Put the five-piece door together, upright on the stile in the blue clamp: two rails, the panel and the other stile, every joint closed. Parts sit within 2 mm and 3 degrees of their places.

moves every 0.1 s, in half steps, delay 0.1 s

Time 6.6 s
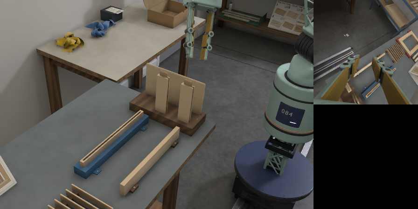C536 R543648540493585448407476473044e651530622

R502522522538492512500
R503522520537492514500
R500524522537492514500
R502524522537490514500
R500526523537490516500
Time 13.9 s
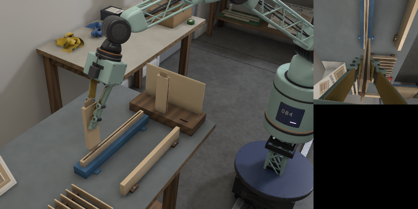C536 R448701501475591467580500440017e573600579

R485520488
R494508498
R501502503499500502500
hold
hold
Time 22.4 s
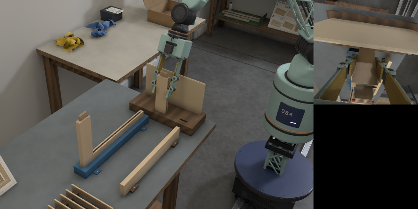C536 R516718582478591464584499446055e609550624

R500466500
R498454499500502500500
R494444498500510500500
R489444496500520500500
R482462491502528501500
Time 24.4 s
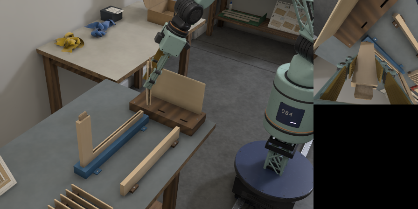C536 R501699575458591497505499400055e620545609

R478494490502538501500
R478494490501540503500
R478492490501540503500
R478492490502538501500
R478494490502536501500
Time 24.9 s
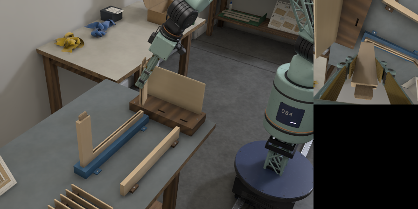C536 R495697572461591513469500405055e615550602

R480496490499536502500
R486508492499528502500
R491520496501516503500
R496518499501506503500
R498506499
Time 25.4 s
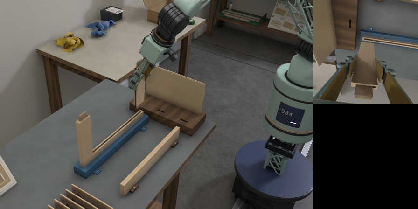C536 R491699570465591522446500416055e609556595

hold
hold
R503514499
R503526499
R500530500
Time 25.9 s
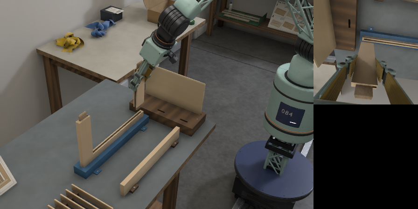C536 R491701570464591522446499416055e608557594

R500524500
R501516498
R500512500
R502508501
R500510500
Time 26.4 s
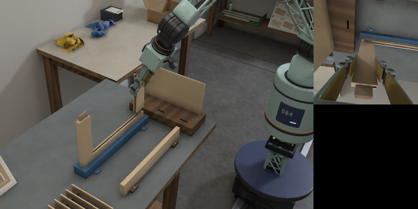C536 R491707570464591522446499416055e606559593

R500512500
R500514500
R500516500
R500516500
R502516501
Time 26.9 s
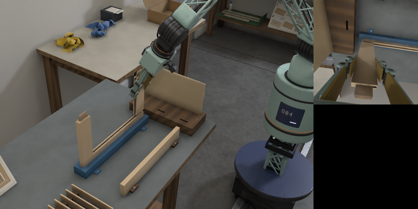C536 R491711570464591522447499416055e604560592

R502514501
R500512500
R501510498
hold
hold
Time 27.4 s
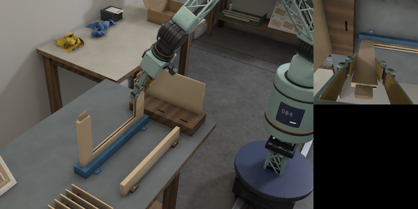C536 R491713570464590522446499416055e603561592

R500508500499500497500
hold
hold
R500508500500500500523
hold
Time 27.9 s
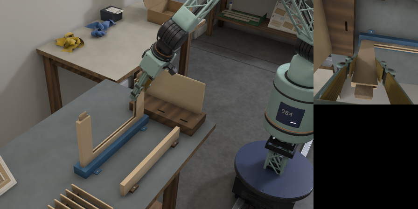C536 R491713570464591522446499416055e603562592

hold
hold
hold
hold
R503498499
R514484490
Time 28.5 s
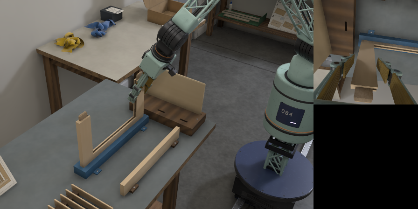C536 R491714570464591522446499416078e603562592

R530468482
R550448476
R562438483501500498460
R567432510501502498460
R564434539501502498460
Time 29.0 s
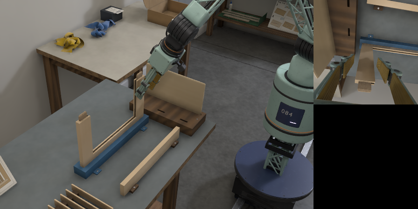C536 R500704566463590522447499415078e613555592

R563448564499500497460
R563462577501500496472
R565478582501502496500
R567486583
R565490582
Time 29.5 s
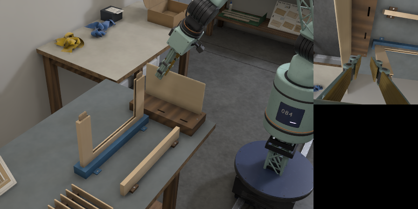C536 R518692582463590521447498415031e631541605

R559496576
R543510555
R524522533
R510518514
R502506505503502497500
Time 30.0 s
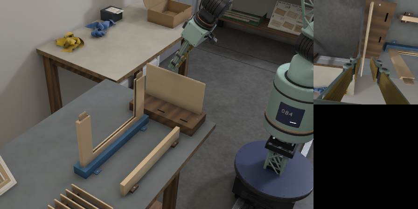C536 R531693598463590521447498415032e640535614

hold
hold
R500520500503500499500
R500542500503500499500
R498564499
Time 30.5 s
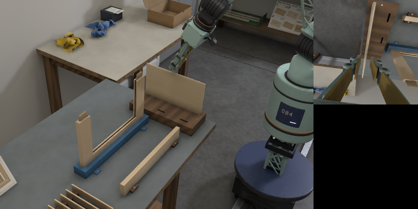C536 R531695599464591523446500416032e638535613

R500574500
R500574500
R500566500
R502548501
R503534499
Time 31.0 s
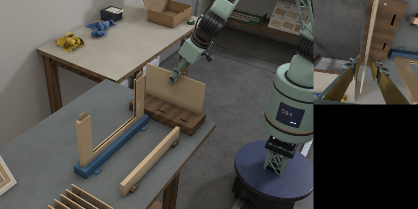C536 R531713599465590524446501416032e626542607

R502518501
hold
hold
R501498498500500500468
hold
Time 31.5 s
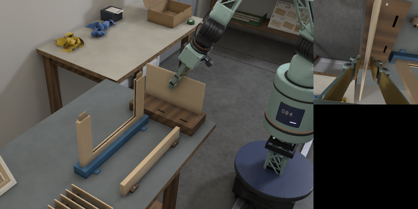C536 R531718599465590524446501416032e623544606

R500500500
hold
hold
hold
hold
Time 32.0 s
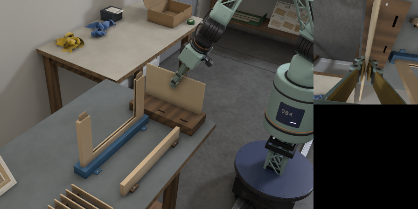C536 R531718599465590524446501416005e623544605

hold
R500486500
R500470500
R502448501
R500432500
R496416499500496500500
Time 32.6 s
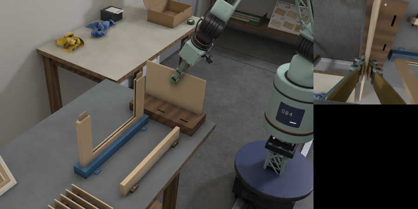C536 R531712598464590524446501416005e627542607

R488410493500492500500
R471410487500484500500
R456412479502474501500
R447414476502466501500
R444414473499464502500
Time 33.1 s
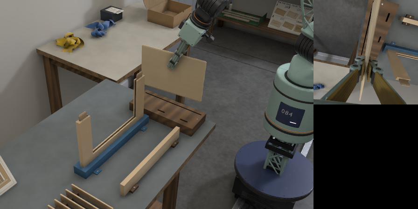C536 R526689596463591519457502410005e639535614

R442416472499462504500
R440418471499462504500
R440416471499462504500
R442416472499464504500
R442418474498464506500
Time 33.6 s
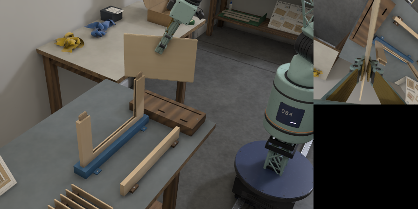C536 R510667588460591506490502401005e642533618

R442420472498462506500
R442426467499462504500
R444434462499464504500
R445448454499464504500
R448458446499462504500
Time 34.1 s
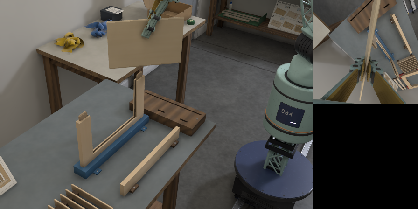C536 R495646579460591491524501403005e637535620

R446470439498462506500
R449482432497464503500
R452494424497464503500
R452504418497462503500
R452514411496462505500
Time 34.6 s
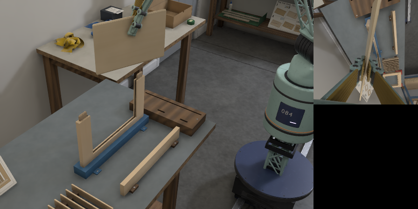C536 R482639562466591478556501417005e622543615

R454520408495464502500
R457520409495466502500
R458520418497468503500
R471526440497476503500
R484532464495486502500
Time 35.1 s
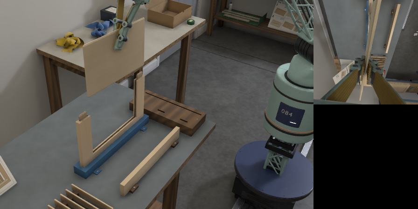C536 R470643539475591468580501440005e602558605

R494522487
hold
hold
hold
R503504499
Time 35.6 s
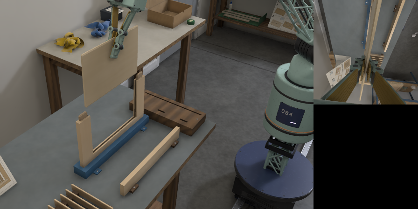C536 R468647535476590464584500446005e599561604

R503510499
R502514501
R501516503
R502518501
R500520500
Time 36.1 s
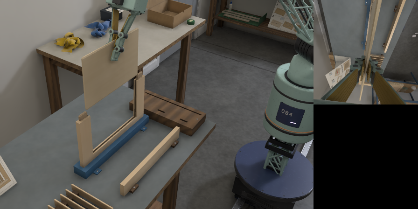C536 R468650535476590464584500445005e599561604

R500520500
R500518500
R502514501
R502512501
R500512500
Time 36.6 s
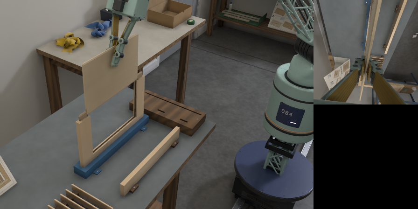C536 R468656534476590464584500445005e598561604

R500512500
hold
hold
hold
hold
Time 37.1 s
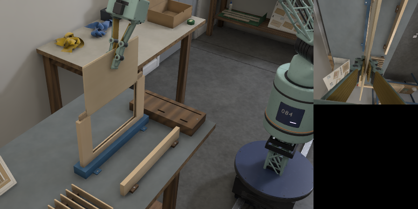C536 R468658534476590464584500445005e598562603

R500514500
R500532500
R500554500
R499566502
R499580502
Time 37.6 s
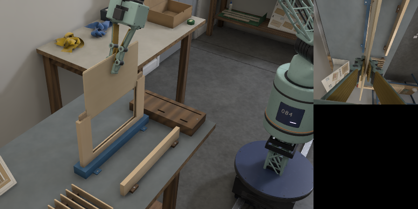C536 R468665534476590464584500445005e597563603

R500588500
R502590501
R502586501
R502576501
R502568501
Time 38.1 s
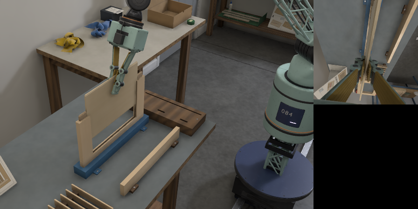C536 R468690534476590464584500445005e591569601

R502554501
R500538500
R502524501
R502522501
R502518501
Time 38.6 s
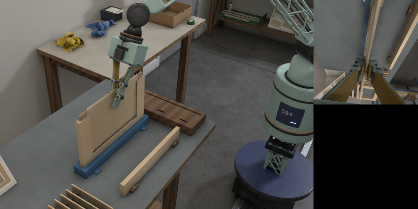C536 R468702534476590464584500445005e588572600

R499514502
R499514502500500500500
R500514500
hold
hold
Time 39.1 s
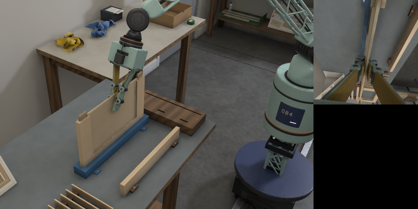C536 R468706535476590464584501446005e586574599

R500508500500500500522
hold
hold
hold
hold
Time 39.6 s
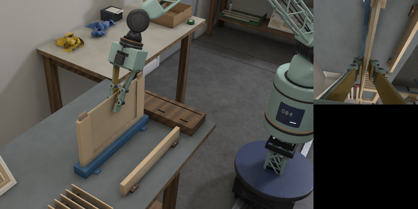C536 R468707535476590464584501446022e586574599

hold
R500496500
R500476500
R500450500
R500422500
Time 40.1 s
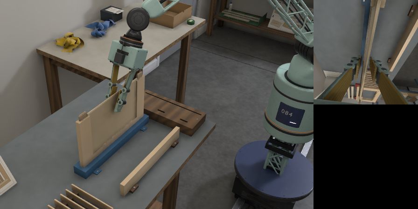C536 R468704534476590464584501446028e587573599

R500406500
R501398498
R506406496
R527468480
R549530465
